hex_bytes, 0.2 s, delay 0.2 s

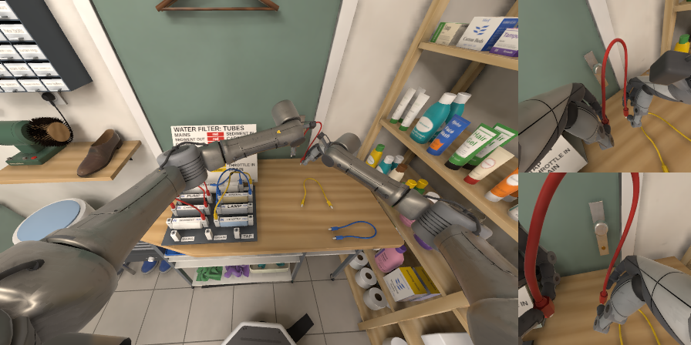R 211 528 644, -63 77 8, 34 18 92, 20, tips 16 25 122, 17 76 124, 7 47 80, -11 44 71. L 150 454 611, 17 98 -10, -14 -7 -99, 0, tips 18 -39 122, 19 -63 123, 7 -48 68, -11 -47 60. Base. Head 3 43. Camera 1534, 0 69 73, 100 0 0

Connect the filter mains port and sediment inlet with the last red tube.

81A80780A800800800E0B80D83380080D7CD800800800800800800800800800800800800800FFF800800800800800800800800800800800800800800800800800
